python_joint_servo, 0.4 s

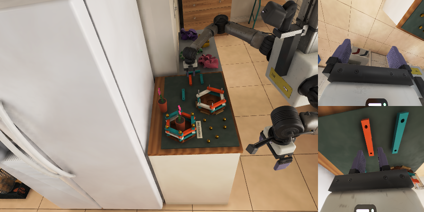R joints 106 62 -115 102 -85 77 -43, 509 -384 85, 0 0 -100, -99 16 0, 33. L joints -12 122 23 96 122 -94 18, 429 475 347, 0 0 -100, 0 -100 0, 94. Torso joints 527. Base. Camera 778 807 1036, 1 -70 -71, -98 15 -15
right.servo_j([1.843, 1.084, -2.013, 1.772, -1.480, 1.348, -0.758])
right.gripper.move(0.033)
left.servo_j([-0.216, 2.121, 0.403, 1.684, 2.122, -1.642, 0.306])
left.gripper.move(0.094)
torso.move(0.527)
base.move(0.000, 0.000, 0.000)

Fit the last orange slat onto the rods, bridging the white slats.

right.servo_j([1.827, 1.072, -2.061, 1.743, -1.495, 1.291, -0.742])
left.servo_j([-0.216, 2.122, 0.404, 1.683, 2.122, -1.642, 0.305])
